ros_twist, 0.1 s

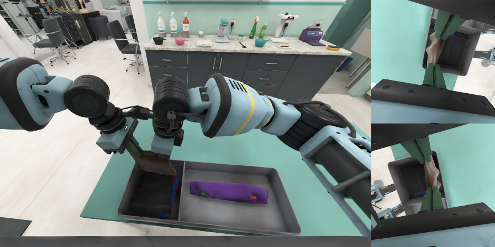R 398 72 989, 3 21 -98, 99 -10 0, 3. L 406 152 987, -3 -22 -97, -99 10 1, 3. Base. Head 0 46. Camera 179 0 1347, 70 0 -72, 0 -100 0

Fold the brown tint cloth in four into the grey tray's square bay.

right_twist: {linear: {x: -0.010, y: 0.000, z: -0.030}, angular: {x: 0.00, y: 0.00, z: 0.00}}
right_gripper: {position: 0.004}
left_twist: {linear: {x: -0.010, y: 0.000, z: -0.020}, angular: {x: 0.00, y: 0.00, z: 0.00}}
left_gripper: {position: 0.004}
cmd_vel: {linear: {x: 0.000, y: 0.000}, angular: {z: 0.00}}
head: {pan: 0.00, tilt: 0.00}
